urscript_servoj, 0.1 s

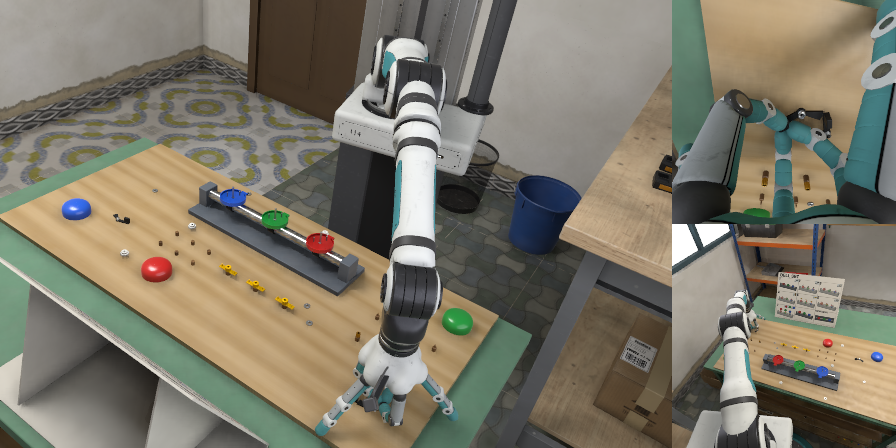R joints -17 70 43 1 67 165, 762 217 16, 0 1 -100, -85 -53 0, 4, tips 0 -9 133, 106 -34 135, 7 8 133, -7 8 133, -106 -34 135. Torso joints 602. Base. Camera 1396 268 812, -78 -21 -58, -34 93 12
servoj([-0.2966, 1.2218, 0.7546, 0.0093, 1.1620, 2.8817])
rq_move(248)
set_thumb([0.000, -0.009, 0.133])
set_index([0.106, -0.034, 0.135])
set_middle([0.007, 0.008, 0.133])
set_ring([-0.007, 0.008, 0.133])
set_little([-0.106, -0.034, 0.135])
set_torso([0.602])
set_base([0.000, 0.000, 0.0000])

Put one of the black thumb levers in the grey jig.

servoj([-0.2960, 1.2200, 0.7558, 0.0092, 1.1624, 2.8812])
rq_move(255)
set_thumb([0.000, -0.006, 0.131])
set_index([0.100, -0.032, 0.140])
set_middle([0.004, 0.006, 0.131])
set_ring([-0.004, 0.006, 0.131])
set_little([-0.100, -0.032, 0.140])
set_base([0.000, 0.000, -0.0001])
